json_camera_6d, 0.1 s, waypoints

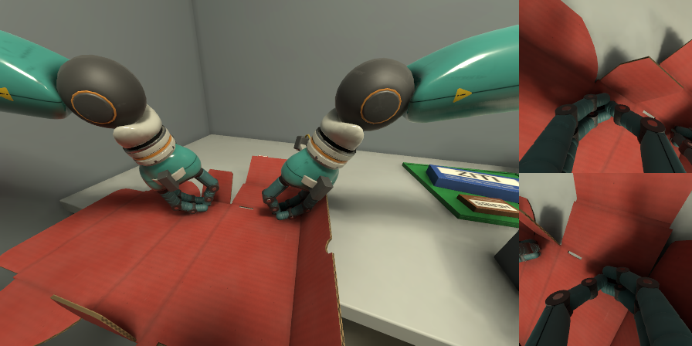R 40 74 343, -35 67 65, 93 17 33, 0, tips 0 -6 143, 12 4 146, -12 0 143. L -121 63 365, 20 64 75, 93 -36 6, 0, tips 0 8 144, 12 -2 146, -12 1 143. Base. Head 0 28. Camera 1064, 0 -88 -47
{"right": {"position": [0.040, 0.074, 0.343], "rotation": [-0.111, -0.721, 0.684, 0.929, 0.170, 0.330], "gripper": 0.000, "thumb": [0.000, -0.006, 0.143], "index": [0.012, 0.004, 0.146], "middle": [-0.012, 0.000, 0.143]}, "left": {"position": [-0.121, 0.063, 0.365], "rotation": [-0.304, -0.683, 0.664, 0.932, -0.359, 0.057], "gripper": 0.000, "thumb": [0.000, 0.008, 0.144], "index": [0.012, -0.002, 0.146], "middle": [-0.012, 0.001, 0.143]}, "base": [0.000, 0.000, 0.000], "head": [0.002, 0.488]}

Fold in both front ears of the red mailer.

{"right": {"position": [0.056, 0.067, 0.362], "rotation": [-0.075, -0.730, 0.680, 0.939, 0.178, 0.295], "gripper": 0.000, "thumb": [0.000, -0.006, 0.143], "index": [0.012, 0.004, 0.146], "middle": [-0.012, 0.008, 0.146]}, "left": {"position": [-0.105, 0.052, 0.393], "rotation": [-0.330, -0.671, 0.663, 0.925, -0.369, 0.087], "gripper": 0.000, "thumb": [0.000, 0.008, 0.143], "index": [0.012, -0.002, 0.145], "middle": [-0.012, -0.003, 0.146]}, "base": [0.000, 0.000, 0.001], "head": [0.001, 0.488]}
